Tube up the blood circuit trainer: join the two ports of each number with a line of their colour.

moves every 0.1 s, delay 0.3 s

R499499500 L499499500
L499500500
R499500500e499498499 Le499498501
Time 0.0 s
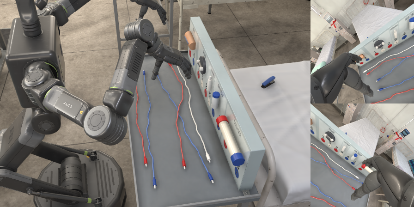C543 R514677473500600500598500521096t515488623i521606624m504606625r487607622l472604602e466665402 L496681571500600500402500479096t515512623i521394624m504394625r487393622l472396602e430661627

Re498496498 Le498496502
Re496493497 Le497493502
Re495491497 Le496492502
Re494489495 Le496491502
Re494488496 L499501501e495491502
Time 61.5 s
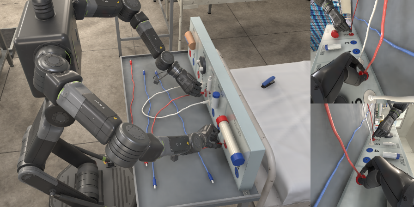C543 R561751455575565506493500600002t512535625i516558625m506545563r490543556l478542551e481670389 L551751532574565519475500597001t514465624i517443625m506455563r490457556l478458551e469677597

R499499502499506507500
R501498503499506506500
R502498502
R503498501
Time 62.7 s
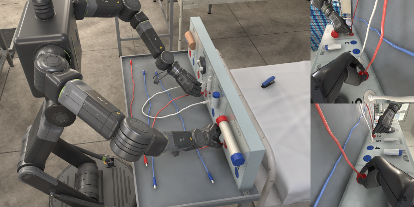C543 R563752455571571500499500600000t513536624i516559625m506544565r490543557l479542552e485668392 L551751532574565519475500597001t514465624i517443625m506455563r490457556l478458551e469677597

Rt503512497i501488496l500500499
Rt503513496i502488496m500500499
Rt503516495i502486495 Lt502484495i502514495
Rt503516494i502485494
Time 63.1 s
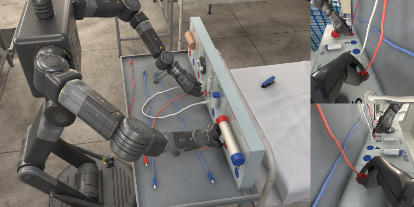C543 R563752455571570501499500600001t513536625i516558625m506545564r490543557l479542552e484668392 L551751532574565519475500597001t514465624i517443625m506455563r490457556l478458551e469677597

R503497501i502485494m500500499r500501499 L502499501
R504497502 L504499502
R505497502 L505499502
L506499503
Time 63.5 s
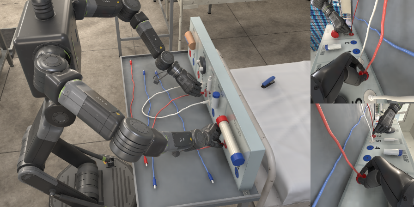C543 R564751455572570501499500600000t513537624i516558625m506545563r490543557l478542551e484668392 L551751532574565519475500597001t514465624i516443625m506455563r490457556l478458551e469677597

R506497502
L505499503
R506497502 L505499503
hold
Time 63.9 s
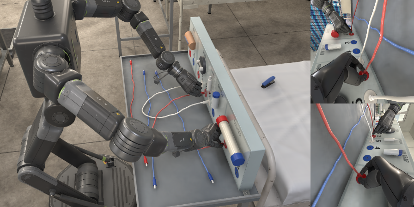C543 R564751455572569501498500600000t513536624i516558625m506545563r490543556l478542551e484669392 L552751532574565519475500597001t514465624i516443625m506455563r490457556l478458551e469677597

L505500503
hold
hold
R507497502t504517494i503485494
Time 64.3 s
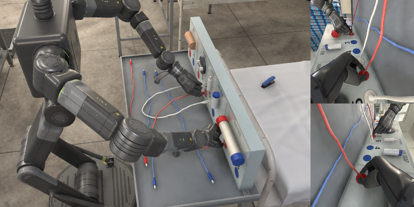C543 R564751455572569501498500600000t513536624i516558625m506545563r490543556l478542551e484669392 L552751532574565519475500597001t514465624i516443625m506455563r490457556l478458551e469677597

R508498502i503484494
hold
hold
hold
